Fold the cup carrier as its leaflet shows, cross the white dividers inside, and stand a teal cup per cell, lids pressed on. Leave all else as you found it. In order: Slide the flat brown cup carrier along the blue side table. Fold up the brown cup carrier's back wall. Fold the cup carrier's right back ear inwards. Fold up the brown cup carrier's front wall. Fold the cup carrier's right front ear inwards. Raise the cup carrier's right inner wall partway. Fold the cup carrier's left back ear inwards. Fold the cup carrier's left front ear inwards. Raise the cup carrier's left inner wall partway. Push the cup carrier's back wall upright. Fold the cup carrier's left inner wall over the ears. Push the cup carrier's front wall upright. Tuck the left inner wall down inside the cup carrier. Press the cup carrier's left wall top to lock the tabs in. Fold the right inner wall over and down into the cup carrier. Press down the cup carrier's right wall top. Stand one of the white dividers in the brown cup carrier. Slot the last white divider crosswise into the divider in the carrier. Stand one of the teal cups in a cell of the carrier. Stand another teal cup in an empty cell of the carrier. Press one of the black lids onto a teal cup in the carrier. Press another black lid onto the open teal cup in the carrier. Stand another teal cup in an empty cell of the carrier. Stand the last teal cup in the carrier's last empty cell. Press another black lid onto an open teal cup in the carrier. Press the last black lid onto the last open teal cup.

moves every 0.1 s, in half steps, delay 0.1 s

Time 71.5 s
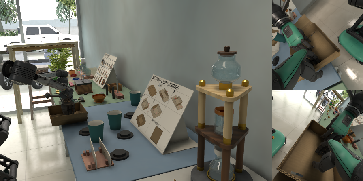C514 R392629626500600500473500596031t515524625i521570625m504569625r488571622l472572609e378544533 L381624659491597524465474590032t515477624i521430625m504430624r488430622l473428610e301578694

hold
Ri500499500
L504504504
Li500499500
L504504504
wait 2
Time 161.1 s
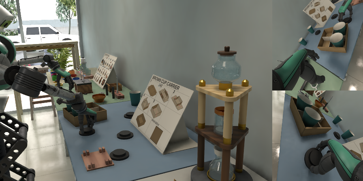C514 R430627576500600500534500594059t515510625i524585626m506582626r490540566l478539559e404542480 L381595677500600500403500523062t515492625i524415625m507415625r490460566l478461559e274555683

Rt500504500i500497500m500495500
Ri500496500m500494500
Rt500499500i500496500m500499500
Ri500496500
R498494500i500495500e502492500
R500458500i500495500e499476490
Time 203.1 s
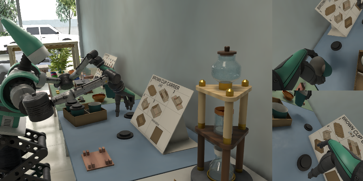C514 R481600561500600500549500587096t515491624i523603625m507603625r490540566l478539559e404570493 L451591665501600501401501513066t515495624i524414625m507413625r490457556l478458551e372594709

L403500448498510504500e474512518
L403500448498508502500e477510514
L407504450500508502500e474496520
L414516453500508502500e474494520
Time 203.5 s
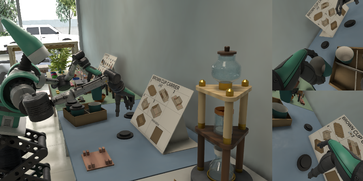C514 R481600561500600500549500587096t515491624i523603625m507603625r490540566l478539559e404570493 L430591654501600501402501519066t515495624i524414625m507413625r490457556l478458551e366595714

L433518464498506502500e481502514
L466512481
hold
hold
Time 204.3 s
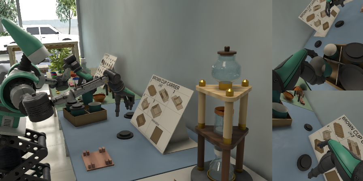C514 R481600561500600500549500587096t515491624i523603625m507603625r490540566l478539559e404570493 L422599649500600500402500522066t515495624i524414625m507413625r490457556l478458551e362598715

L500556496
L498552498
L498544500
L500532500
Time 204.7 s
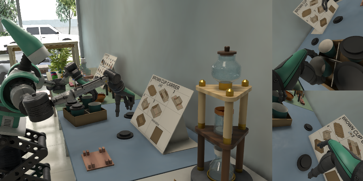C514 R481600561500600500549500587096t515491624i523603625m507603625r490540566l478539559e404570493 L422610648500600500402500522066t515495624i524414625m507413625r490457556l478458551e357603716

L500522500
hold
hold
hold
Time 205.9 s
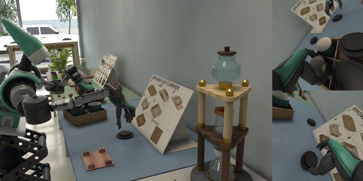C514 R481619561499600500549500587070t515507624i523592626m506590625r490540566l478539559e402573492 L422612648500600500402500522077t515500624i524408625m507407625r490458556l478458551e356603716

R500500500t500502500i500501500 L500454502t500511500i499490501m500488500r500502506l501502505
Rt500497500i500497500 L499422508r500501504l501501503
L494424541500502500500i500496500r500502504l501501506
Rr501500500 L485444578r500501505l500501504
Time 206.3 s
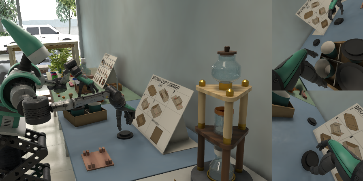C514 R481619561500600500549500587070t515505624i523590626m506590625r489540566l478539559e402573492 L422599652500600500403500522096t515509624i523399626m507397625r490459561l479460555e359598717

L479466608500502500500l500501504
L477482623l500500502
L475488627500502502500r500500502
L475488627500504502500
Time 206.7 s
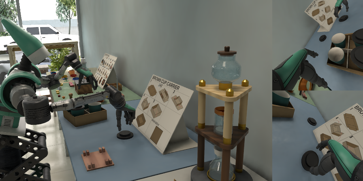C514 R481619562500600500549500587070t515505624i523589626m506590625r490540566l478539559e402573492 L417594677500600500403500524096t515509624i524398626m507397625r490460565l478461559e339594727

L475488627
L476490619500502500500
L486492573
hold
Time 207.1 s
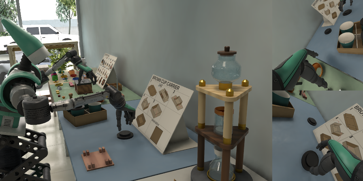C514 R481619562500600500549500587070t515505624i523589626m506590625r490540566l478539559e402573492 L412592700500600499403500526096t515509624i524398626m507397625r490460566l478461559e321588730

L500500500
hold
hold
hold
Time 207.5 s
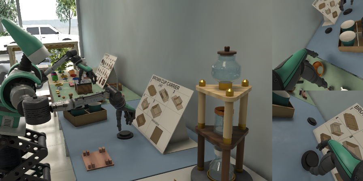C514 R481619561500600500549500587070t515505624i523589626m506590625r490540566l478539559e402573492 L412592701500600500403500526096t515509624i524398626m507397625r490460566l478461559e321588730

hold
hold
L500502500
hold
hold
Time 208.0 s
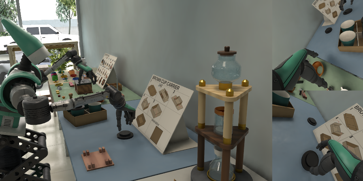C514 R481619562500600500549500587070t515505624i523589626m506590625r490540566l478539559e402573492 L412592701500600500403500526096t515509624i524398626m507397625r490460566l478461559e321588730

hold
R500518498
R498536498500502500500
R498542498e500496498
R500534498
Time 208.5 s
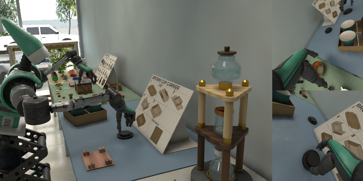C514 R480624561499600500550500587070t515505624i523589626m506590625r490540566l478539559e402573492 L412592701500600500403500526096t515509624i524398626m507397625r490460566l478461559e321588730

R500516500500500498500
R498508500
hold
hold
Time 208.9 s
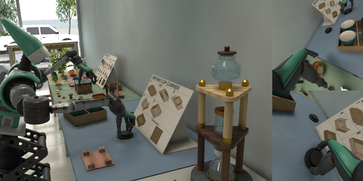C514 R481628561500600500550500587070t515505624i523589626m506589625r490540566l478539559e402573492 L412592701500600500403500526096t515509624i524398626m507397625r490460566l478461559e321587729

Rt500503500i500499500m500497500
Rt500505500i500497500m500495500
Rt500505500m500495500
Rt500505500i500497500m500495500
Rt500505500i500496500m500495500
Rm500495500
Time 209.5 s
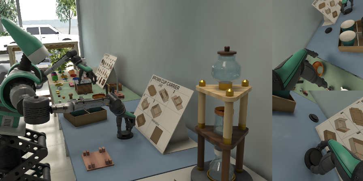C514 R481628561500600500550500587060t515510624i523586626m506583625r490540566l478539559e402573492 L412592701500600500403500526096t515509624i524398626m507397625r490460566l478461559e321587730

Rt500504500i500497500m500495500
Rt500504500i500496500m500498500
Rt500499500i500496500m500501500
Ri500496500m500501500
Ri500499500
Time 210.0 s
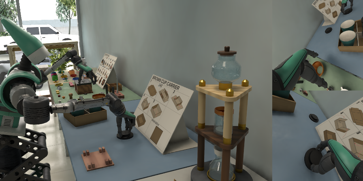C514 R481628561500600500550500587054t515511624i523580626m506581626r490540566l478539559e402573492 L412592701500600500403500526096t515509624i524398626m507397625r490460566l478461559e321587730

Rt500506500m500497500
Rt501510499i500497499m500495499r500500498l501500498
Rt501513499i500495499m500494499r500500497
Ri500494499m500494499l501500497
Rt500511499i500493500m500493499r500500497
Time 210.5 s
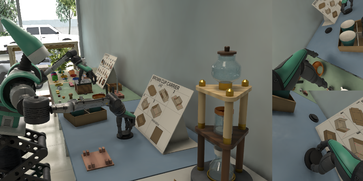C514 R481628561500600500550500587051t515514624i524579625m506580625r491540563l479539557e402573492 L412592701500600500403500526096t515509624i524398626m507397625r490460566l478461559e321587730

Rr500500497l500500498
Rt500512499l500500498
R500492500i499494499r500500497l500500498
R500458500
R500418500r500500497l500501498
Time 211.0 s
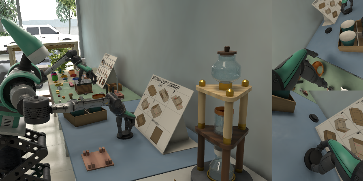C514 R481626561500600500550500587051t515513624i524578626m506579626r491540560l479540554e402572492 L412592701500600500403500526096t515509624i524398626m507397625r490460566l478461559e321587730

R500398500
R498394502
R491402513t501512499r499501499l500501498
R481416530498498502500
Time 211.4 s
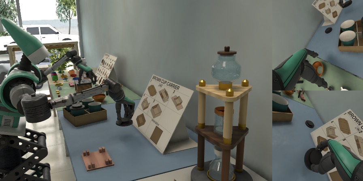C514 R480604562500600500550500587051t515513624i524578625m506579625r491540558l479540553e403570493 L412592701500600500403500526096t515509624i524398626m507397625r490460566l478461559e321587730

R463450557496498502500
R449482579496498502500r500501499l500501499
R442498589496498502500
R442500589496500502500e530490525
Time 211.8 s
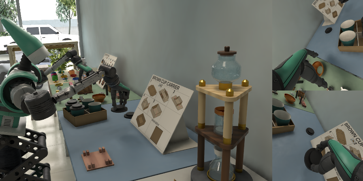C514 R472596575499600497549503587051t515513625i524578625m506579625r490541557l478542551e407568496 L412592701500600500403500526096t515509624i524398626m507397625r490460566l478461559e321587730

R442500589494500505500r500502499e533486527
R442500589496498504500
R440500590496498502500
R440500590496498502500
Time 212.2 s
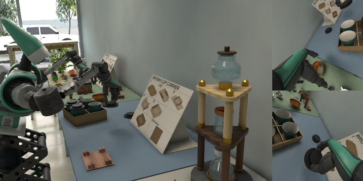C514 R459596595496600494548507587051t515513625i524578625m506579625r490543556l478542551e416566504 L412592701500600500403500526096t515509624i524398626m507397625r490460566l478461559e321587729

R442498589496498502500
R442500589496498502500e546484566
R442500589496498502500e542476573
R441502587496498502500
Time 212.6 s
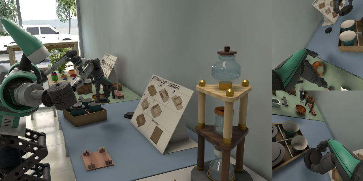C514 R446596614495599490547511588051t515513625i524578625m506579625r490543556l478542551e426562518 L412592701500600500403500526096t515509624i524398626m507397625r490460566l478461559e321587729

R448516577496500502500
R459530562498500502500
R477522536
R491508511500500500500
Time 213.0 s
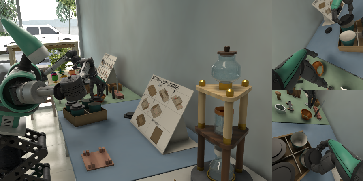C514 R436600630494599488546514588051t515513625i524578625m506579625r490543556l478542551e431562530 L412592701500600500403500526096t515509624i524398626m507397625r490460566l478461559e321587729

hold
hold
hold
hold
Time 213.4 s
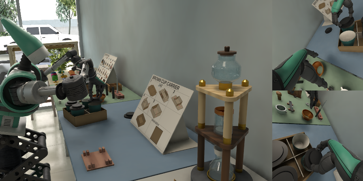C514 R436600630494599488546514587051t515513625i524578625m506579625r490543556l478542551e431562530 L412592701500600500403500526096t515509624i524398626m507397625r490460566l478461559e321587729

R500506498
R500512496
R500514496
R500512498
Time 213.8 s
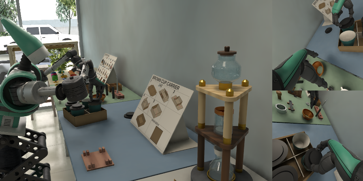C514 R436602630494599488546514588051t515513625i524578625m506579625r490543556l478542551e431563530 L412592701500600500403500526096t515509624i524398626m507397625r490460566l478461559e321587729

R497508494
R493504489504500498500
R493504487512500495500
R495504488515500493500
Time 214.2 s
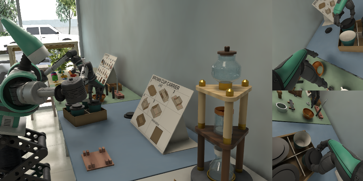C514 R435604628496600492546510588051t515513625i524578625m506579625r490543556l478542551e430564526 L412592701500600500403500526096t515509624i524398626m507397625r490460566l478461559e321587729

R495506492515500493500
R498508496512500495500
R500506498506500497500
R500504498
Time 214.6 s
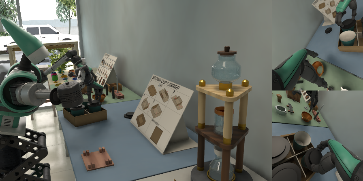C514 R435605627500600500547500588051t515513625i524578625m506579625r490543556l478542551e428566521 L412592701500600500403500526096t515509624i524398626m507397625r490460566l478461559e321587729

hold
hold
R500512500
R500522498
R500530498e500504498
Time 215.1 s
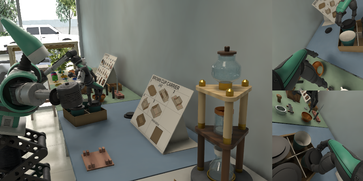C514 R435606627500600501547499588051t515513624i524578625m506579625r490543556l478542551e428567520 L412592701500600500403500526096t515509624i524398626m507397625r490460566l478461559e321587729

R500536498
R500538498
R500534496
R500520496
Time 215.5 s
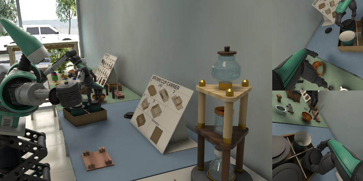C514 R434606628500600501547499588051t515513624i524578625m506578625r490543556l478542551e428566521 L412592700500600500403500526096t515509624i524398626m507397625r490460566l478461559e321588729

R500506496
R500502498
R500502498
hold
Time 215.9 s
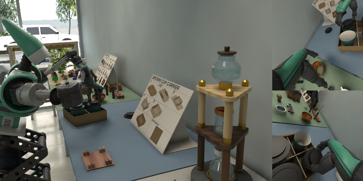C514 R435605627500600500547500588051t515513624i524578625m506579625r490543556l478542551e428566521 L412592701500600500403500526096t515509624i524398626m507397625r490460566l478461559e321588730

hold
Rt500509499i500496500m500495499
R500502500t500503500i500499500m500498500
R500500498t500499500i500501500m500501500
Rt500499500i500501500m500501500
R500498500t500498500i500502500m500502500
R500494500t500498500i500502500m500502500
